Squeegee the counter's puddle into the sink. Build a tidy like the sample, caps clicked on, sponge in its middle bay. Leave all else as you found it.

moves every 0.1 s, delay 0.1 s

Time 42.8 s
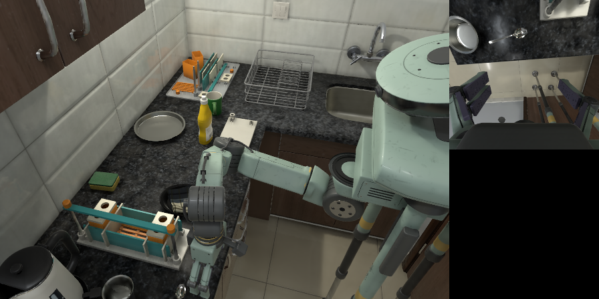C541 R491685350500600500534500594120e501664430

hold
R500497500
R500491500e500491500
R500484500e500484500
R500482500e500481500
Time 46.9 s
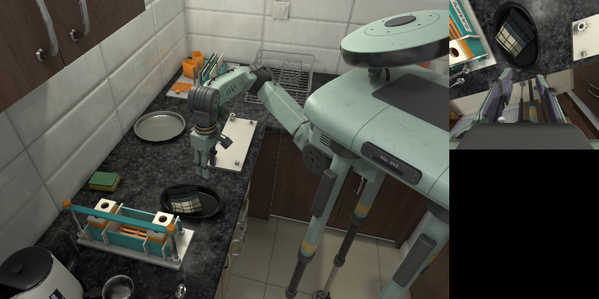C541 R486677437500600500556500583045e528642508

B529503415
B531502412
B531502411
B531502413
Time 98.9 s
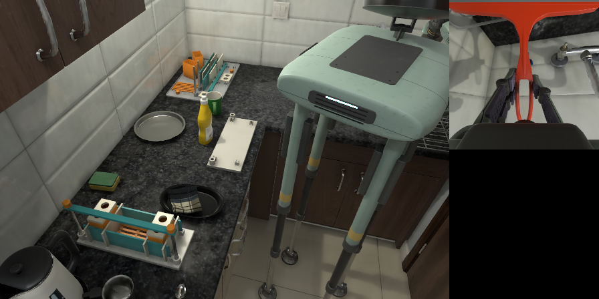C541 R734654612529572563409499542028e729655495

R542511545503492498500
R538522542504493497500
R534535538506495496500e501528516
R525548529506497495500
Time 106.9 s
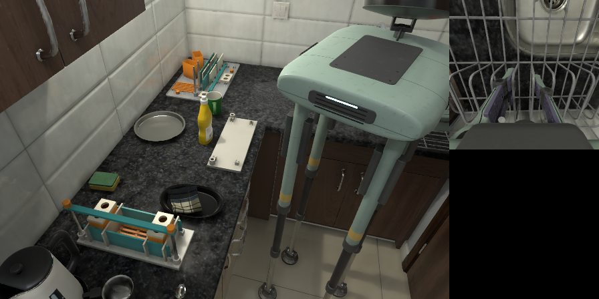C541 R731709555501600502527498596033e722656464

R500493499498501507500
R499486499498501506500
R498476499499501504500
R496463501e498480505
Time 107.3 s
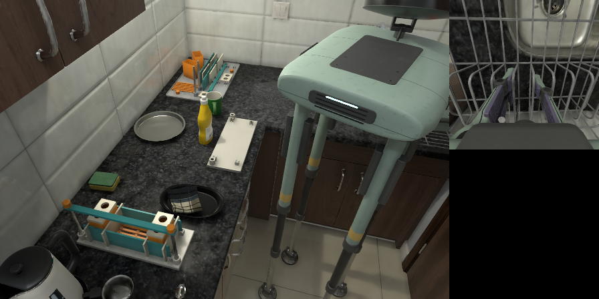C541 R731706555495600501527500596033e722656464

R491454503e496474504
R479455505e497477506
R464470508e498483508
R452486511e499485510
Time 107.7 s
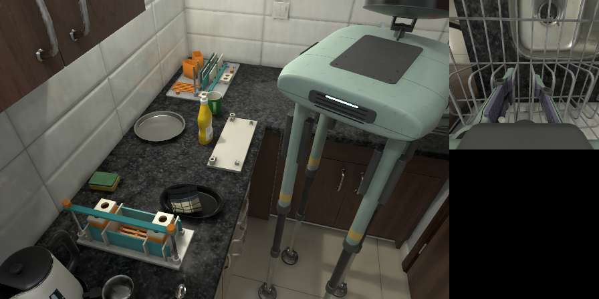C541 R725689556495600501528500596033e721648467

R449492513e501487513
R450492514500498501500e502487517
R450492515e502486521
R450492515e502485523
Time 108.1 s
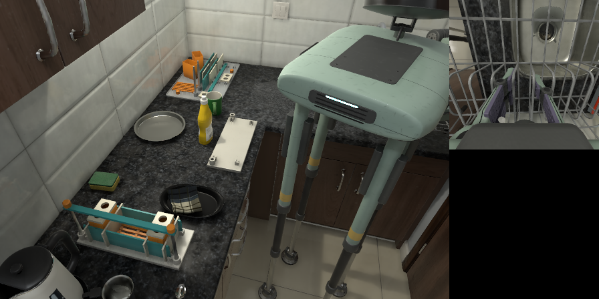C541 R705687562495600501527500596033e721642472

R450492516e501484527
R450492517e505493534
R451492519e508499541
R451492520e505497546
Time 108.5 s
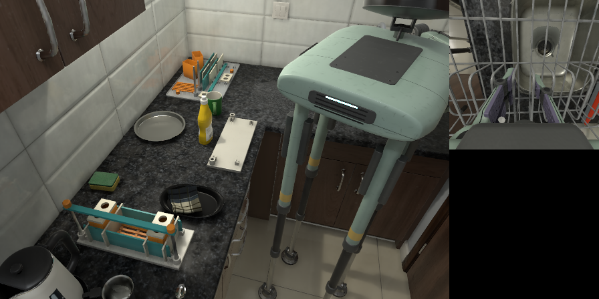C541 R684685568495600501527500596033e722636483

R451492521e504500551
R452492522500498501500e501500553
R452491523e499504558
R452491524e493499556
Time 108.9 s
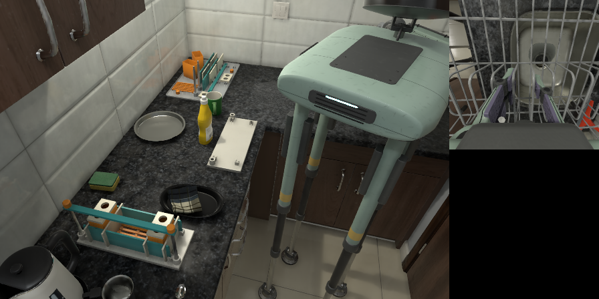C541 R665682577495600500527501596033e723635503

R453491524e489500556
R454492524e485501556
R454492524e481500553
R455492524501498501500e478504553
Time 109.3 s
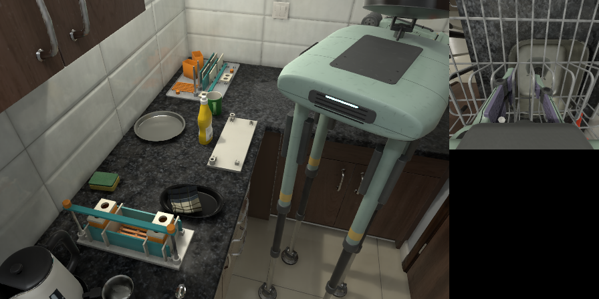C541 R645680587495600500526501596033e719635528

R454491525
R454492526
R455492527e468500543
R457491529e466507544
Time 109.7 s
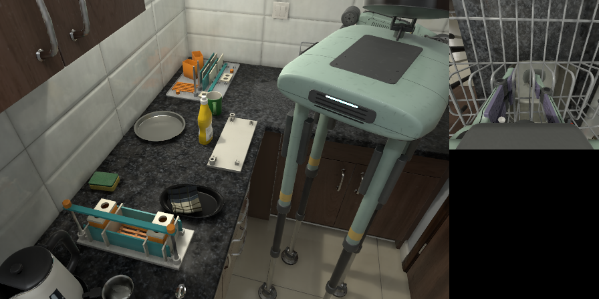C541 R624677598495600500525501597033e704634553

R459491532e464505540
R460492534e462498533
R461492535e460495528
R462491535e459496525
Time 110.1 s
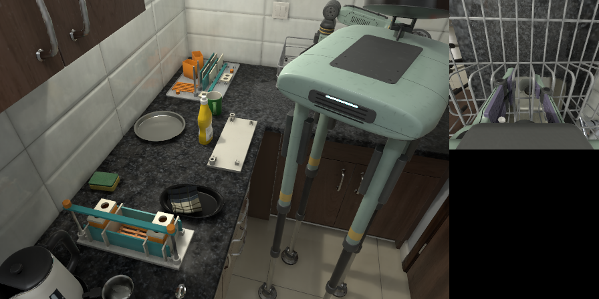C541 R607675612495600500525501597033e687634569

R462491535e457497523
R461493535e456498521
R461496535e455501519
R464504534e457505517
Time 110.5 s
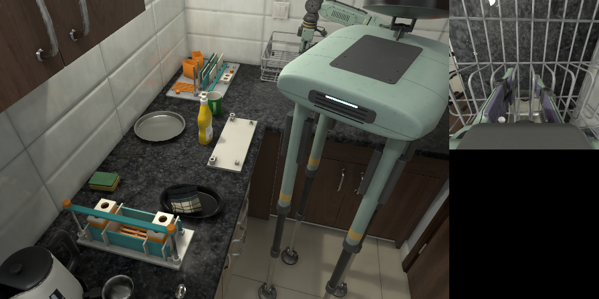C541 R593674624495600500525501597033e673634576

R467516531e463511515
R474529526e473516513
R482539518e484520511
R491545511e496522508
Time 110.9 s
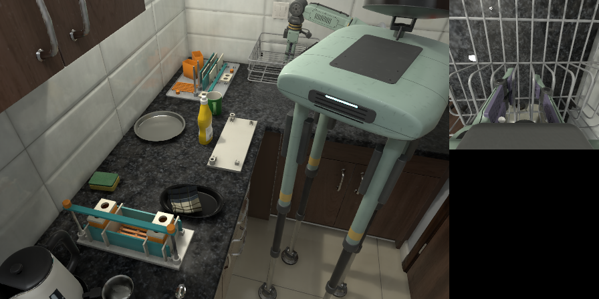C541 R580683636495600501525501597033e657638583

R497547505e504522506
R501541501e508519504
R502530500e507516503
R502519500e504510502
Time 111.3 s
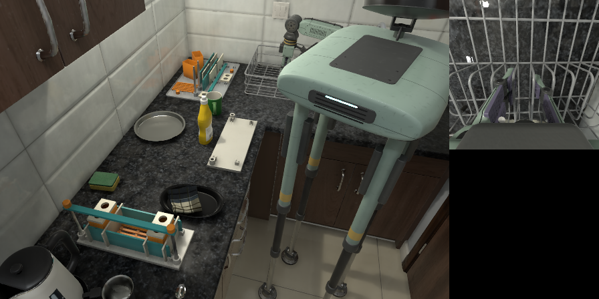C541 R579702638495600501525500597033e656647586

R501511499499500499500e498505502
R501507499499500497500e495501501
R501506500e494501502
R501505500498500498500e495502501
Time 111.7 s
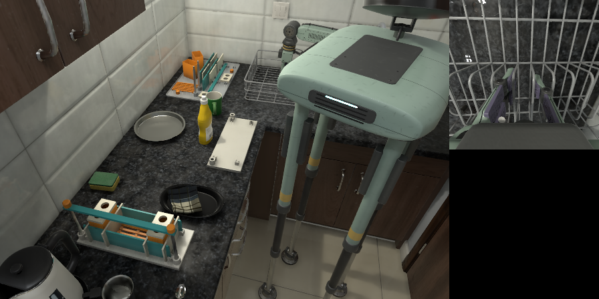C541 R579708638497600503524498597033e656650587

R502505500496500498500e493503502
R501505500495501498500
hold
hold
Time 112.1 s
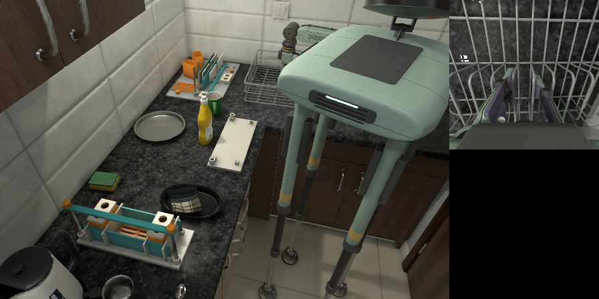C541 R579708638498600504524496597033e656650587

hold
R502505500494501498512
hold
hold
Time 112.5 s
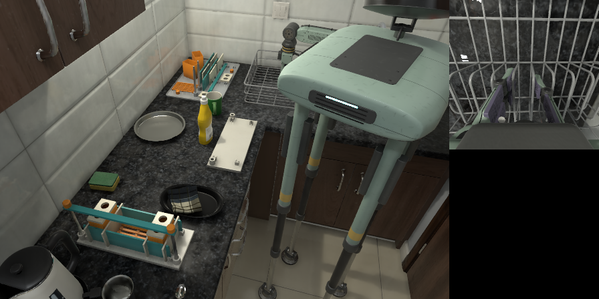C541 R579709638499600503525497597036e656650587

hold
hold
hold
hold
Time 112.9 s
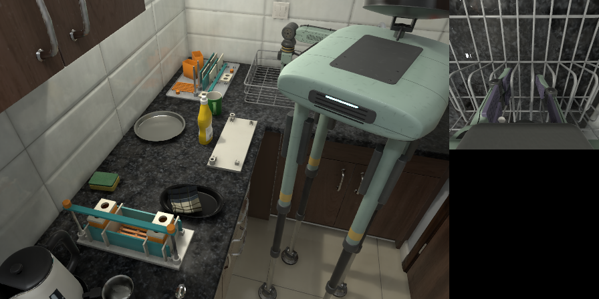C541 R579710638500600500525500597045e654651588

R500498500
R500493500
R500485501
R500479500
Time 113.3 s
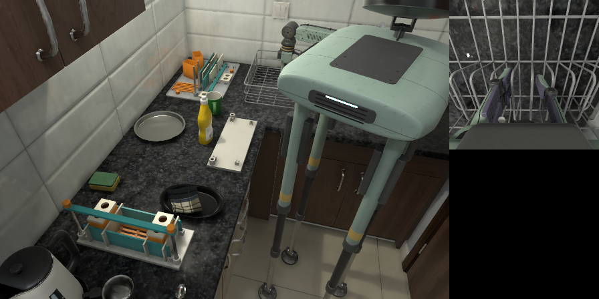C541 R579708638500600499525501597045e654651587

R500475500
R500472500e497485496
R502471500e498484495
R506471499500501500500e501484495
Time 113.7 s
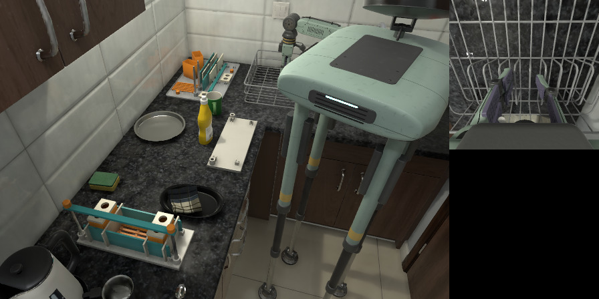C541 R579697638500600499525501597045e653646587

R519473496500505500500
R534474494500509500500
R547482491500512500500
R554488489500514500500e548490482
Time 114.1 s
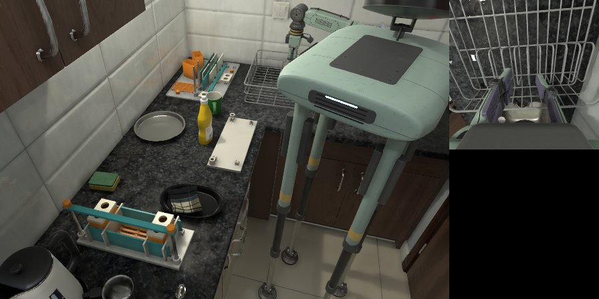C541 R589686636500600500533500594045e658640584

R557493489500514500500e549490478
R558493489499515500500e546490476
R558493489499515500500e543492474
R555493489499514500500e539494474
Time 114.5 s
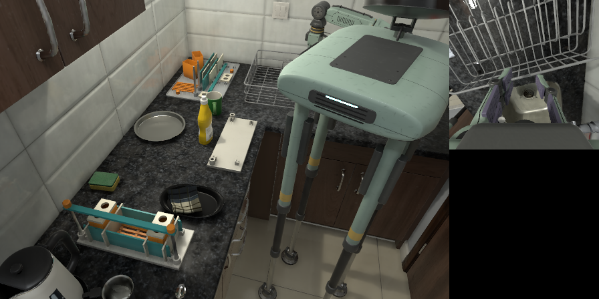C541 R612683631499600500552500585045e678636575

R551494490499513499500e534496474
R543494491499511499500e527496477
R533496494499509499500
R524497496500506500500
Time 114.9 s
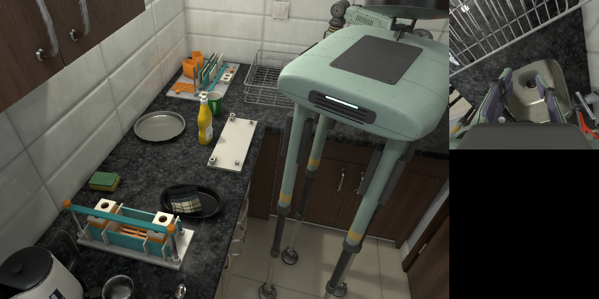C541 R632680627500600500566500575045e693634564

R512499498500503500500
hold
R500500500
hold
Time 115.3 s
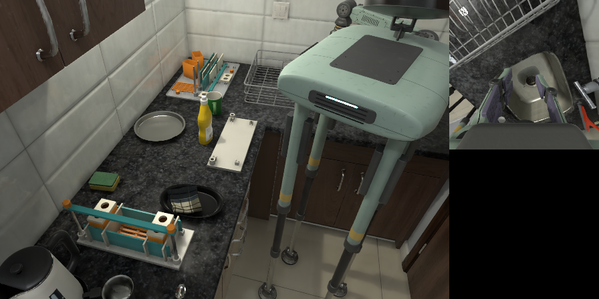C541 R636680626500600500569500572045e697634561

hold
B500500503
B500500509
B500500517
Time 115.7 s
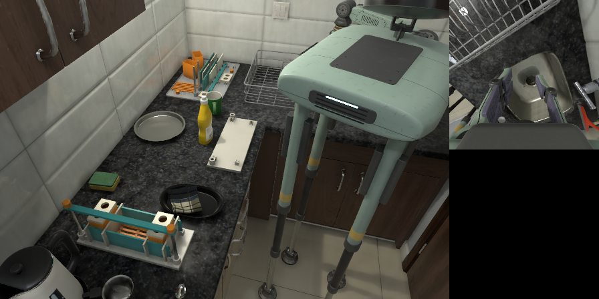C541 R635680627500600500568500573045e696634562

B500501524
B500501531
B500501537
B500500544
